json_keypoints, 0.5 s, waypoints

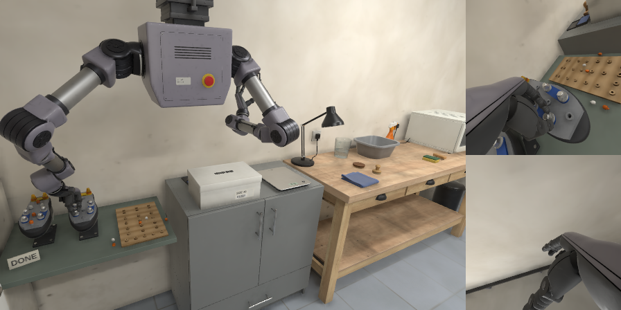R 236 -423 664, 2 -73 68, 82 40 41, 96, tips 15 -12 123, 26 105 124, 5 106 125, -16 106 122, -40 102 103. L 190 439 189, 0 0 -100, -90 44 0, 5, tips 17 -31 124, 21 -59 125, 5 -45 63, -12 -43 55, -28 -40 51. Base. Camera -971 302 813, 83 -43 -34, -45 -89 3
{"right": {"points": [234.0, -335.7, 582.2, 188.8, -446.7, 640.6, 283.7, -399.8, 688.0], "thumb": [15.0, -12.1, 123.1], "index": [25.9, 105.4, 124.4], "middle": [5.0, 106.3, 125.3], "ring": [-16.1, 106.2, 121.7], "little": [-39.7, 102.0, 103.2]}, "left": {"points": [190.0, 439.2, 308.5, 178.6, 444.4, 188.5, 201.3, 433.1, 188.6], "thumb": [16.9, -31.5, 124.4], "index": [21.5, -59.0, 125.3], "middle": [5.0, -44.6, 62.8], "ring": [-11.8, -43.3, 55.5], "little": [-27.7, -40.1, 50.7]}, "base": [0.0, 0.0, 0.000]}

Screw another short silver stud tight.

{"right": {"points": [234.4, -335.3, 582.3, 189.2, -446.3, 640.5, 284.1, -399.4, 688.0]}, "left": {"points": [192.1, 440.6, 308.5, 177.7, 446.8, 188.5, 206.4, 433.7, 188.5], "thumb": [15.9, -27.6, 123.5], "index": [21.6, -64.3, 124.4], "middle": [5.0, -44.7, 62.8], "ring": [-11.6, -43.4, 55.5], "little": [-27.5, -40.1, 50.6]}, "base": [-0.1, -0.5, 0.000]}
